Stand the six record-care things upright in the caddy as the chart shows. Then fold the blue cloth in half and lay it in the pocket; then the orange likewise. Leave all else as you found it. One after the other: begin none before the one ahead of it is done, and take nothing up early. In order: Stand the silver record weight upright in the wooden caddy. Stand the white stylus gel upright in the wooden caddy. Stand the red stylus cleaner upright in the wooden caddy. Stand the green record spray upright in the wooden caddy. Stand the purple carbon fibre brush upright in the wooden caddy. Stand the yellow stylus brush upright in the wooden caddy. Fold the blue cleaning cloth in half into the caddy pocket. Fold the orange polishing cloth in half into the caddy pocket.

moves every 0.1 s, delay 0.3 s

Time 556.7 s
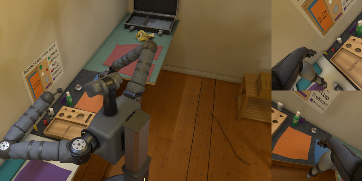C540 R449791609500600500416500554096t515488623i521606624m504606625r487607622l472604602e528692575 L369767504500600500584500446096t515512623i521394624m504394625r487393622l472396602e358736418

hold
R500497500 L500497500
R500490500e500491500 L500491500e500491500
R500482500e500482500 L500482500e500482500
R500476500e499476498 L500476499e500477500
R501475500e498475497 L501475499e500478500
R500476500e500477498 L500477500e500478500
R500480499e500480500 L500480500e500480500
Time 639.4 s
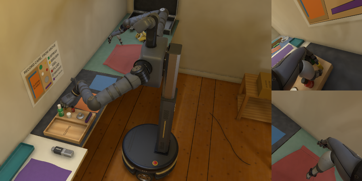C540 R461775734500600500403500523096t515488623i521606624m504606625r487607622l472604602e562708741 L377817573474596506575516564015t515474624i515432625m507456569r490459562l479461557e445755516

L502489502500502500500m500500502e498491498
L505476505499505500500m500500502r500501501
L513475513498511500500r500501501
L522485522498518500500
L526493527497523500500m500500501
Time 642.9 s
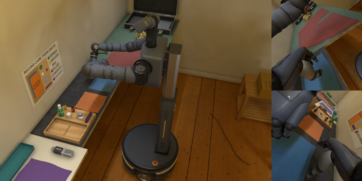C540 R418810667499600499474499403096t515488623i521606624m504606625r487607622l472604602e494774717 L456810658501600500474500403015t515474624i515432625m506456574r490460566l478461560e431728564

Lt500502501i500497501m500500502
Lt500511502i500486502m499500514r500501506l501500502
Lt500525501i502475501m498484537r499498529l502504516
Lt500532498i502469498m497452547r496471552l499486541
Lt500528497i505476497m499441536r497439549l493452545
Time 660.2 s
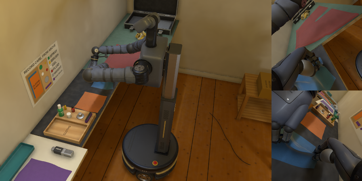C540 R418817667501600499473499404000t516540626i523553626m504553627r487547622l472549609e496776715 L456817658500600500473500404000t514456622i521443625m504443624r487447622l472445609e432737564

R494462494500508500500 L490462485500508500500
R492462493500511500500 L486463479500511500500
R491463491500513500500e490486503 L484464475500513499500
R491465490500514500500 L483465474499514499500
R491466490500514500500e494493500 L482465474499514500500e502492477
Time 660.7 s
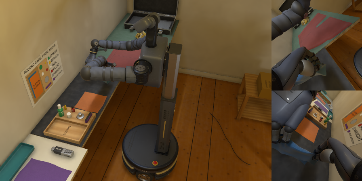C540 R416797665500600499462499408000t516540626i523553626m504553627r487547622l472549609e492770717 L452797652499600501462500408000t514456621i521443625m504443624r487447622l472445609e431728554

R492466490500514500500e488488497 L481466474500514500500e502491480
R493469491500513500500 L483470477500513500500
R494474492500510500500 L485475481499511500500
R496485495500506500500 L491485489499507500500t502492497
hold
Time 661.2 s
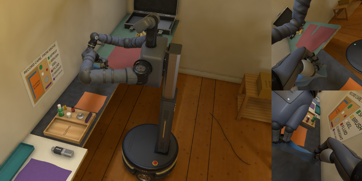C540 R411779660500600499439499421000t516540626i523553626m504553627r487547622l472549609e486763717 L443779638499600501439501420000t514456621i521443625m504443624r487447622l472445609e432725542

L500500500
Ll500501500
hold
hold
hold
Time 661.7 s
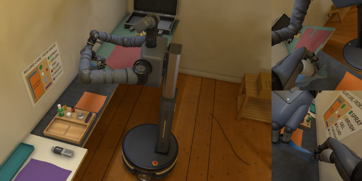C540 R410775659500600499435499424000t516540626i523553626m504553627r487547622l472549609e484762716 L440775635500600501435500424000t514456621i521443625m504443624r487447622l472445609e432724540

hold
hold
L500500500
hold
hold
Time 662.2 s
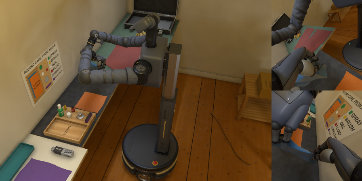C540 R410775659500600499435499424000t516540626i523553626m504553627r487547622l472549609e484762716 L440775635500600501435500424000t514456621i521443625m504443624r487447622l472445609e432724541

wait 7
B500500501
B498500505
B495500513
R501499499 B491500523
L501499498 B486500533
R501499497 B483499542
B480499550
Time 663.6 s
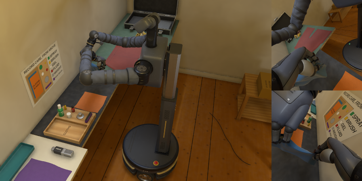C540 R410775654500600499438499422000t516540626i523553626m504553627r487547622l472549609e482762714 L441775631500600500437500422000t514456621i521443625m504443624r487447622l472445609e436724536

B477499557
B474499563
R501499500 L501500499 B472498569
B469498574
B468498577
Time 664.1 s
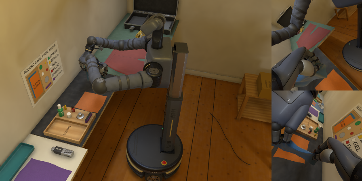C540 R415775625500600499454499411000t516540626i523553626m504553627r487547622l472549609e474762698 L449775609500600500454500411000t514456621i521443625m504443624r487447622l472445609e463724515

B467498579
B467497582
R500500500 B467497582
B467497580
B468497576
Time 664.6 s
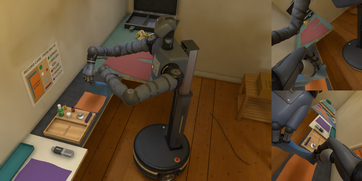C540 R432775585500600499482499402000t515541626i523553626m504553627r487547622l472549609e467762672 L470775579499600500482500402000t514456621i521443625m504443624r487447622l472445609e510724494

B469498574
R500499502 B471498569
B473498565
B475498559
B478499551
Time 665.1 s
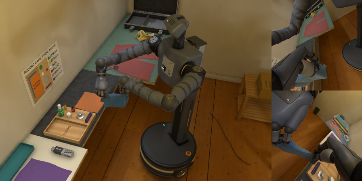C540 R460775552500600499511499401000t515541626i523553626m504553627r487547622l472549609e468762646 L498775558499600500511500401000t514456621i521443625m504443624r487447622l472445609e561724488

L499500501 B482499543
B486499536
R498501501 L498500501 B489499527
B493499517
R498500501 L499500501 B497499508
